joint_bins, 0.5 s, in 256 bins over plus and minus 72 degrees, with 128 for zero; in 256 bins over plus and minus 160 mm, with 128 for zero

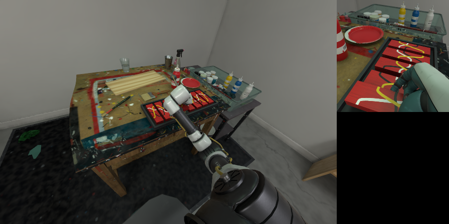R joints 25 37 108 -5 -100 104, 504 -511 64, 53 -8 -85, -13 -99 1, 25, tips 14 19 124, 14 73 125, 7 45 63, -10 43 56, -22 41 51. Torso joints 211. Base. Head -39 37. Camera 125 -60 510, 52 -50 -69, -62 -78 9

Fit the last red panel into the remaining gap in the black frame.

125 126 126 125 132 130 27 128 128 128 128 128 128 128 128 128 128 128 128 128 128 128 128 128 128 128 128 128
